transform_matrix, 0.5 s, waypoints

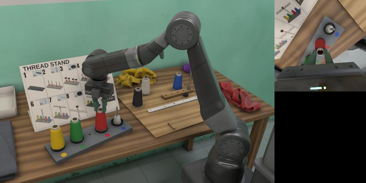R 452 375 134, 0 0 -100, -64 -77 0, 26. Base. Camera -488 649 777, 78 -37 -50, -41 -91 3
matrix: 0.766 -0.643 -0.004 0.452 -0.643 -0.766 -0.003 0.375 -0.001 0.004 -1.000 0.134; gripper: 0.026
base: 0.000 0.000 0.000

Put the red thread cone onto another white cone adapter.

matrix: 0.766 -0.643 0.002 0.452 -0.643 -0.766 0.001 0.375 0.001 -0.002 -1.000 0.134; gripper: 0.042
